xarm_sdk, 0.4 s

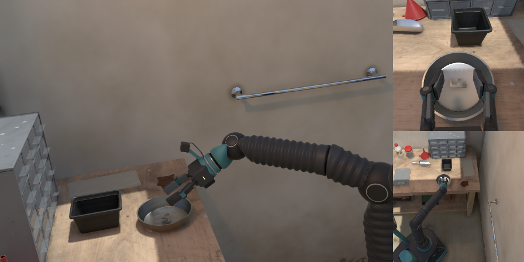R 629 186 957, 60 62 -50, 72 -70 0, 53. Camera -81 1003 1584, 55 -75 -38, -83 -56 -9
arm.set_servo_cartesian([629.2, 185.9, 956.9, -179.6, -60.0, 45.5])
arm.set_gripper_position(470)

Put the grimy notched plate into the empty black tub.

arm.set_servo_cartesian([634.7, 195.0, 916.1, -180.4, -59.9, 45.4])
